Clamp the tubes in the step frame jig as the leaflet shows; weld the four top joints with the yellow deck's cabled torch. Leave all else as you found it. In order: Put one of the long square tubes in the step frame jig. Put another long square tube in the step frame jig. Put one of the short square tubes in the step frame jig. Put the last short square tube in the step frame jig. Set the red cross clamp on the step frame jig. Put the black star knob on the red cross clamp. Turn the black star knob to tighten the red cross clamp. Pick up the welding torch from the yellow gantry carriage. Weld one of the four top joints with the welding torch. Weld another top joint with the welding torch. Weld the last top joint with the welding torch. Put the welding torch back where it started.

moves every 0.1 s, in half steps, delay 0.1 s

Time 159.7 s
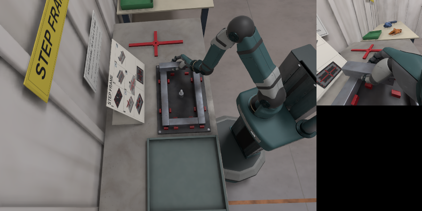C565 R505775444421561498497500600034t515524624i520573625m504574625e567661400

hold
hold
R506496500
R514498503500502500500
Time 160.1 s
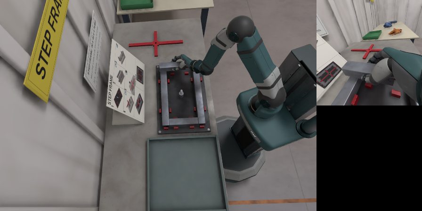C565 R505775444421561498497500600034t515524624i520573625m504574625e567661400

R525500506500504500500
R534500509501506499500
R538500511501506499500
R537500509501506499500
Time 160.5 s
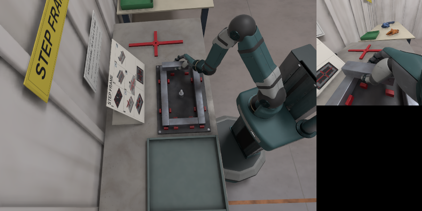C565 R511776446422562501501499600034t515524624i520573625m504574625e569660402

R531500506500506500500
R521498505500504500500
hold
hold
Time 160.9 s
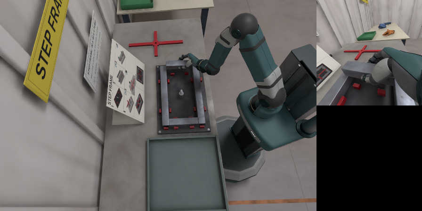C565 R515776447422562503504499600034t515524624i520573625m504574625e570660403

hold
R499504499501500501500
R499510499504498502500
R499512499
